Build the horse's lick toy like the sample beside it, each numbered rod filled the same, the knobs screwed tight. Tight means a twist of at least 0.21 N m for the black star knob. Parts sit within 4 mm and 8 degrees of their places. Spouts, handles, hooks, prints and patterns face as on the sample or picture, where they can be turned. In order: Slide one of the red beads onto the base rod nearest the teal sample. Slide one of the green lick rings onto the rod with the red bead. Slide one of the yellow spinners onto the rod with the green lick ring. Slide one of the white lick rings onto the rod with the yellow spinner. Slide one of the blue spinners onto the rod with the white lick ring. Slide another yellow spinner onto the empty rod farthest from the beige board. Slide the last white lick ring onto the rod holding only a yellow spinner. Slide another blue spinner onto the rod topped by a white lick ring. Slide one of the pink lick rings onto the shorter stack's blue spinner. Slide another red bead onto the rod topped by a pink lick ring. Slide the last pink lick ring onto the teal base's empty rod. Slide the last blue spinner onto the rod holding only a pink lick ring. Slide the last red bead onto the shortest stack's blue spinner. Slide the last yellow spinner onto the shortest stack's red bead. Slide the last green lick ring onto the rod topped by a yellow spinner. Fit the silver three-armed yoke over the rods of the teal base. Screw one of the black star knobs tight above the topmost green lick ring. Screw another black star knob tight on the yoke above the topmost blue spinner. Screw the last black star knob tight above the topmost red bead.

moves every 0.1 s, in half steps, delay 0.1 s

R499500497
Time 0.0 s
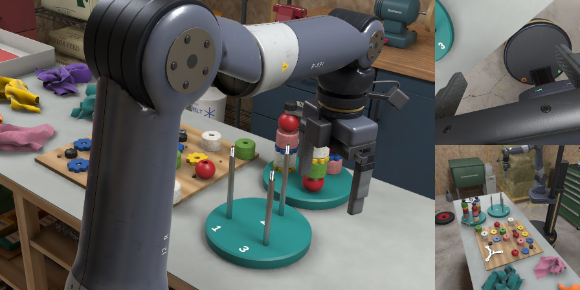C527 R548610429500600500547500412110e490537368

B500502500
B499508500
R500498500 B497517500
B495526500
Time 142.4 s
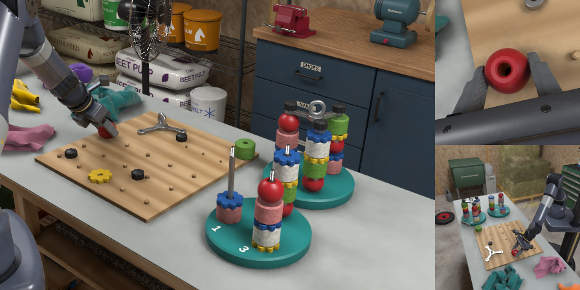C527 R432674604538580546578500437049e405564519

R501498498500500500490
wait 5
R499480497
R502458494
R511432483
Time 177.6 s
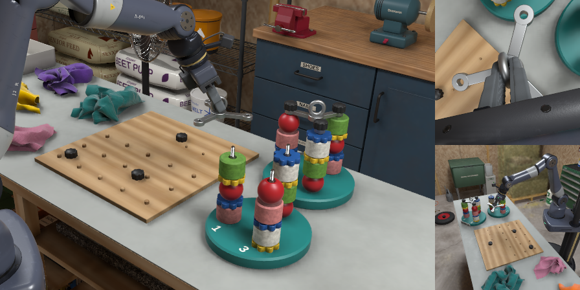C527 R510628546545588514530500405009e428544481

R523478445500538500500
R524480443500538500500
R524484443498536499500
R524488443498536499500
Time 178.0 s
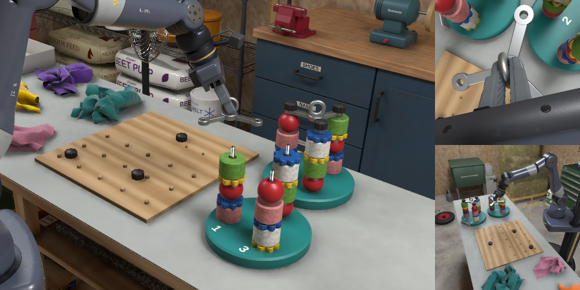C527 R516623534547588501501500400009e429544479

R524490443500538500500
R522492442500538500500
R522494442500536500500
R523496445500536500500
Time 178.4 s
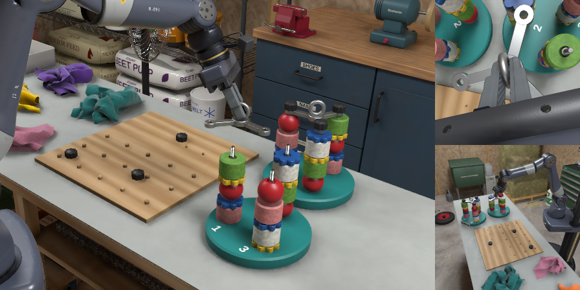C527 R521622521545588487473499404009e432544478

R521498444500538500500
R521500444498538499500
R522500442498538499500
R521498444501536498500
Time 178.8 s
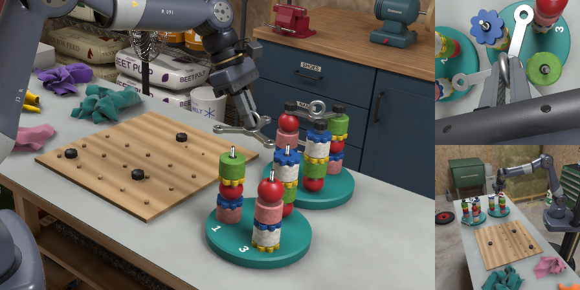C527 R527622509539588475447499415009e436546477

R518498447501534498500
R516498452500532500500
R512500466500522500500
R507498479500512500500
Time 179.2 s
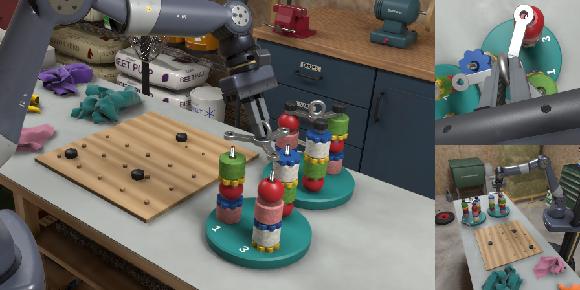C527 R531622498532588465427499432009e441549476

R502496490500506500500
hold
hold
hold
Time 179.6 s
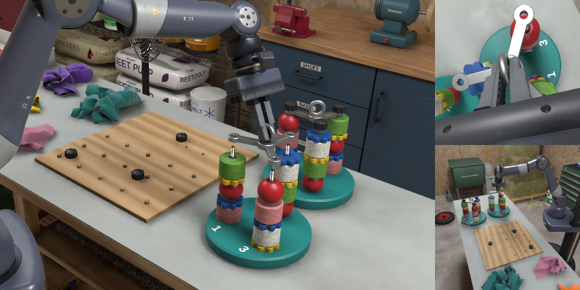C527 R532622496529588464423499436009e443550476

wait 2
R496500498
hold
R498498499
hold
R498498499
R498500499
R498506499
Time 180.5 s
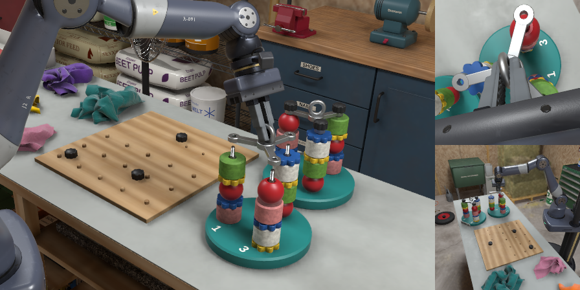C527 R532622496529588464423499436009e443550476

R498514499
R498516499
R498516499
R498516499
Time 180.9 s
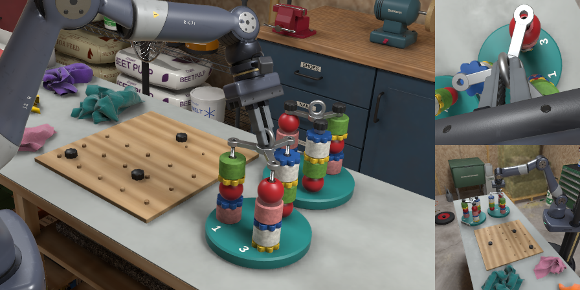C527 R532625496529588464423499436009e443550477

R499518497
R499520497
R499518497500500500531
R498510499
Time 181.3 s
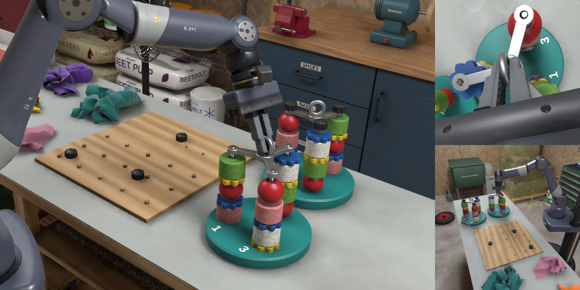C527 R532629496529588464423499436009e444551477

hold
hold
hold
hold
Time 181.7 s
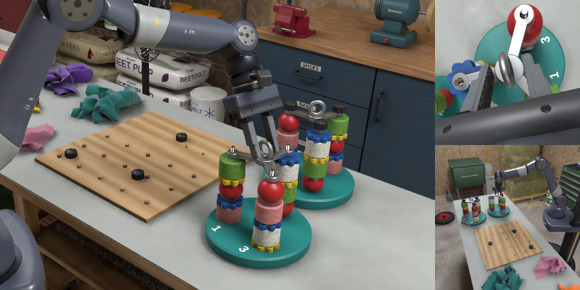C527 R532631496529588463423499436040e445551477

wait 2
R493482506
R482464516500496500500
R466452534502478501500
R451452549505456504500
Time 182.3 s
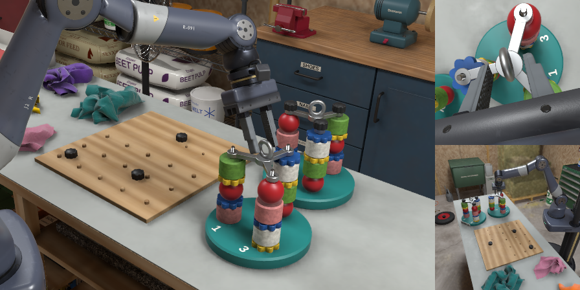C527 R531627498530588464424499436040e443550477

R440476555506432507500
R435504557506416511507
R430518557505406513500
R431524556503406514500
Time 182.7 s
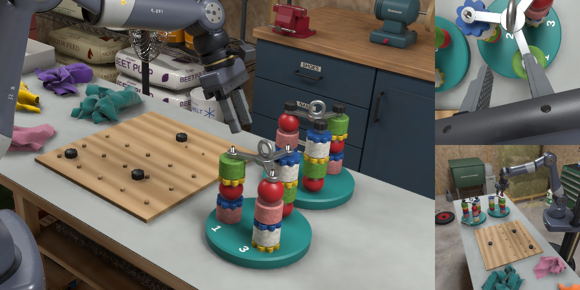C527 R518622510538591483462499408040e430542473

R430526553501406513500
R431528551499408513500
R430530548496406514500
R430534547494404515500
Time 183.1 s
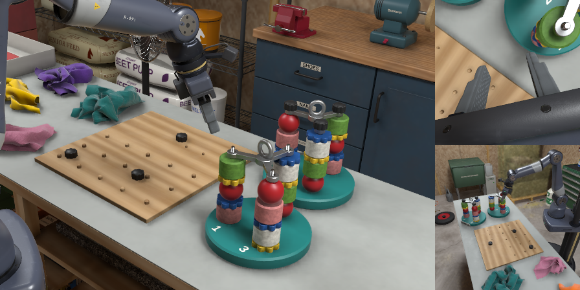C527 R503628522531595509531499405047e422539469

R431538545491404511500
R435544542490406509500
R434548539488402508500
R437548536489404506500
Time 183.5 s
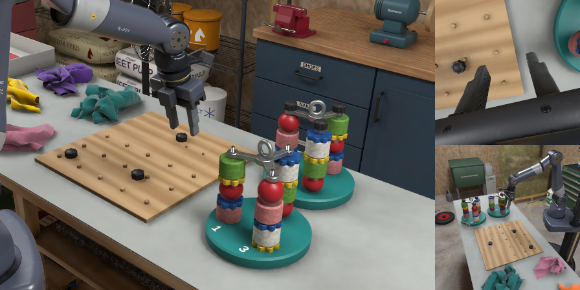C527 R488636532512598518586499449047e423540472

R437550536488404503500
R440552533487404499500
R442552534488402497500
R442552534489404495500
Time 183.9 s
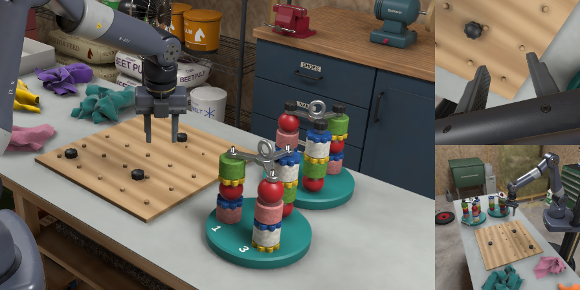C527 R474648540498599511598500520047e426543481

R446548531490410493500
R453542528490420492500
R467530521494442493500
R480518511499464497500
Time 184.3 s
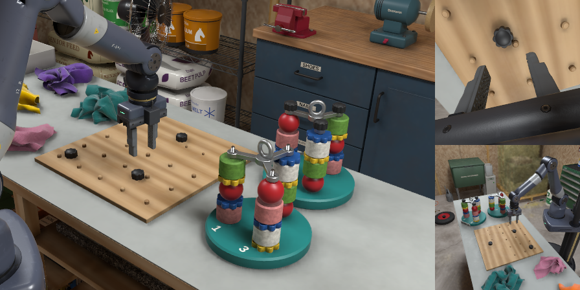C527 R462659547498600501564500577047e425547491

R490508502500482500500
hold
R501498498
hold
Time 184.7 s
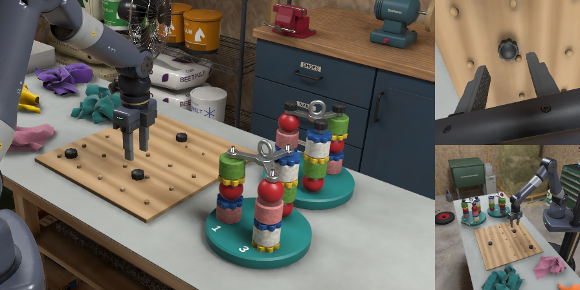C527 R459661549500600499549501587047e425549493

hold
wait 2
R502498496
hold
hold
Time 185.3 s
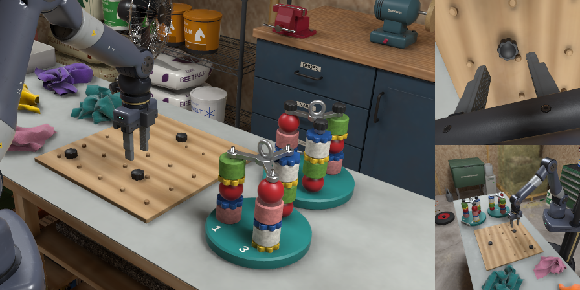C527 R460661549500600500549501587047e425548493

hold
R499516497
R499534497
R499554497
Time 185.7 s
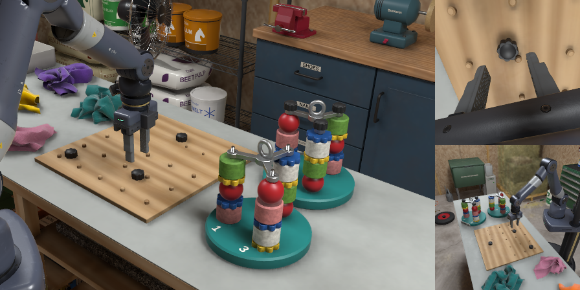C527 R460664549499600500550501587047e425549493

R500564500501500498500
R500552500
R499530497
R500514496
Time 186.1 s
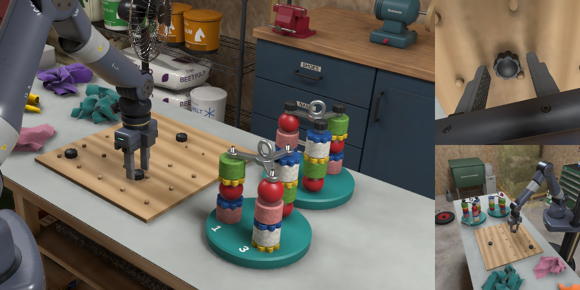C527 R460675549500600500549500587047e429554499

hold
hold
R501498498500500500460
R501498498500500500460
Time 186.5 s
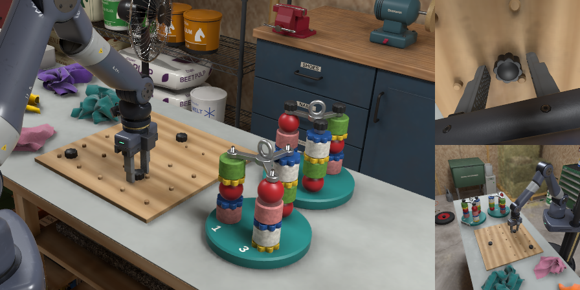C527 R460677549500600500549500587047e429555500

R499498497500500500460
R499498497500500500466
hold
hold
hold
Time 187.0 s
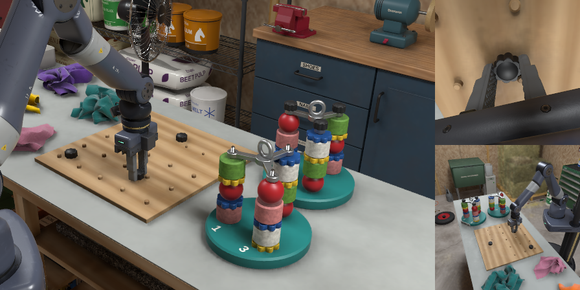C527 R460676549500600499549500587029e429555500

hold
R501482498
R502462496
R508434490500496500500
R519416482500492500500
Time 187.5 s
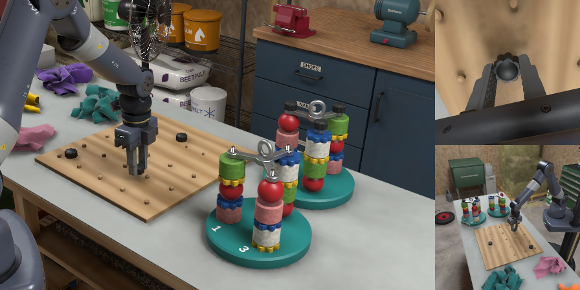C527 R460671548500600500549500587029e428553498

R536414467500488500500
R549424456500482500500
R559432447500478500500
R563440444500478500500
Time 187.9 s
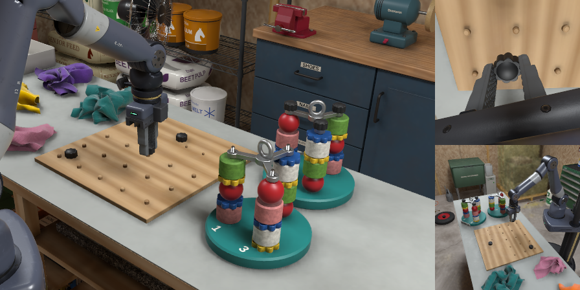C527 R469653541500600500539500592029e426546487

R565442443500476500500
R565442443500476500500
R566442441498476499500
R566442441498476499500
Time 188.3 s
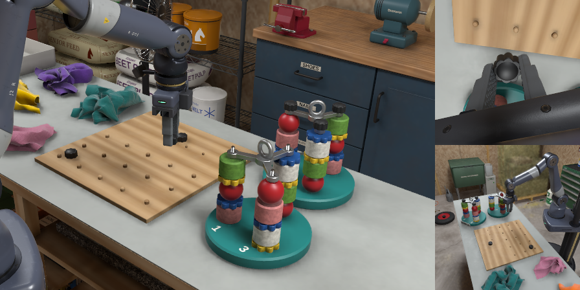C527 R484641529500600500522500598029e427543479

R568446442500476500500
R569452440500474500500
R572460437500472500500
R572468437500474500500
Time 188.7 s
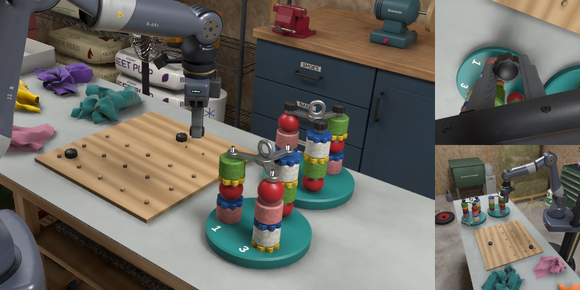C527 R499629517499600500503500600029e431543473

R569478440498476499500
R561488443498476499500
R542494461501484498500
R525498476501490498500
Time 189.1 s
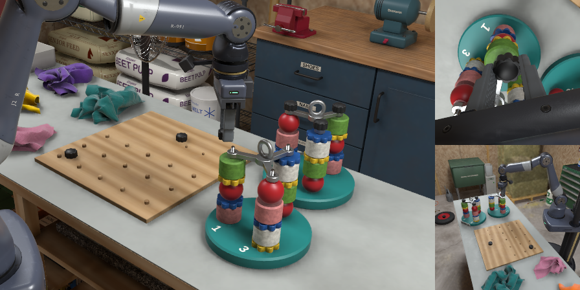C527 R513626504499600500485500599029e438545470

R511498489
hold
hold
R498500499
hold
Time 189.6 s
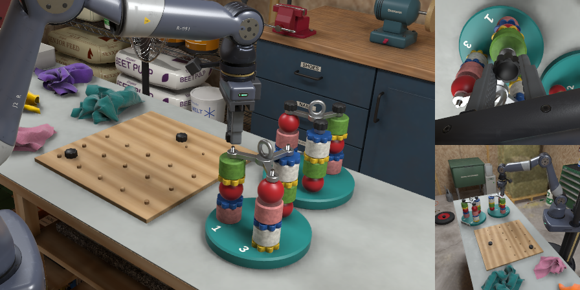C527 R516625503500600500482500598029e440546469

hold
hold
R498500499
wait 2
R498498499
hold
R499502497
R499510497
R499516497
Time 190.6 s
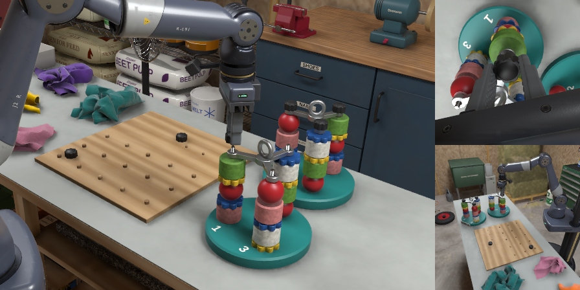C527 R516626503500600500482500598029e440546469

R499516497
R499514497
R498512499
R498510499
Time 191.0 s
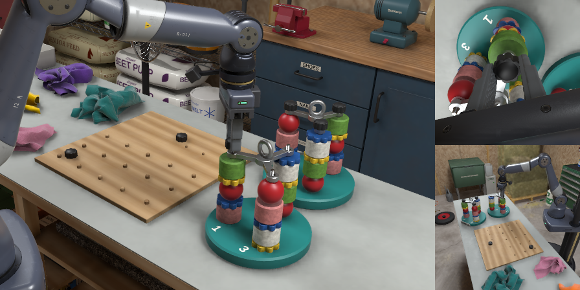C527 R516630503500600500482500598029e441547470

hold
hold
R499502497500546500500
R497502497500592500500
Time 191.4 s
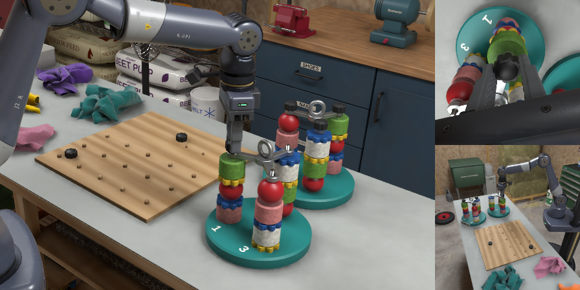C527 R516630503500600500486500599029e441547470

R497502497500608500500
R496502498500612500500
R496502498500614500500
R496502498500612500500
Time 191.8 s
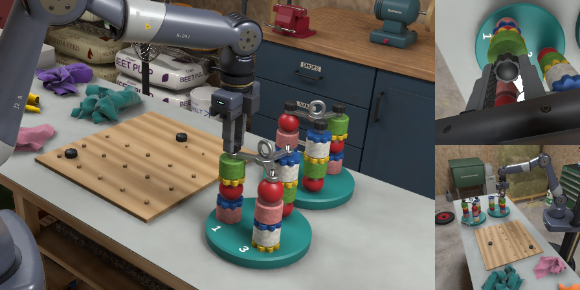C527 R516630502500600500562500578029e441547470

R496502498500612500500
R498502499500612500500
R498502499500612500500
R497502501500610500500
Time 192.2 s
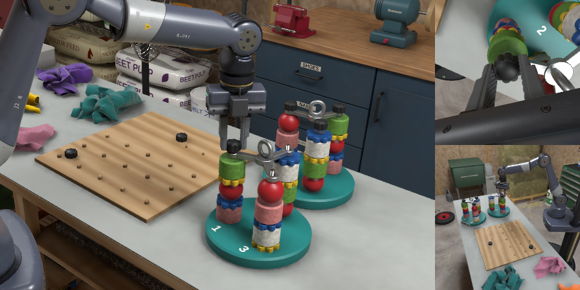C527 R516630502500600499600500506029e441547470

R497502501500612500500
R497502501500612500500
R497502501500612500500
R499502502500614500500
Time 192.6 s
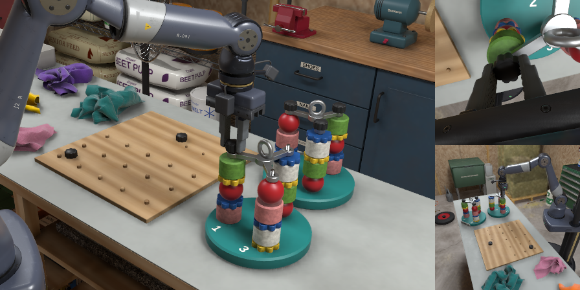C527 R515630502500600499571500430029e441547470

R500502500500612500500
R500502500500612500500
R500502500500612500500
R500502500500612500500
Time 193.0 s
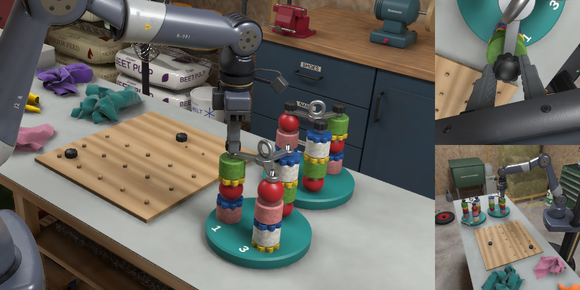C527 R515631503499600500496499400029e441547470

R500502500500610500500
R500502500500612500500
R500502500500614500500
R501502498500614500500
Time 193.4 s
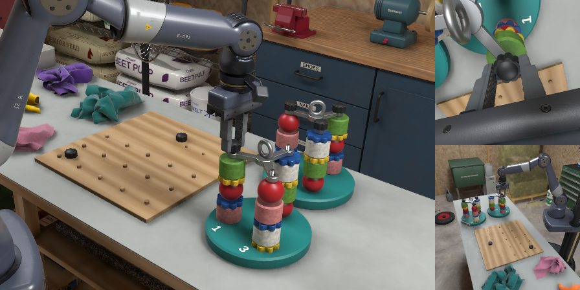C527 R515631503499600500423499436029e441547470

R501502498500614500500
R501502498500612500500
R501502498500612500500
R501502498500612500500
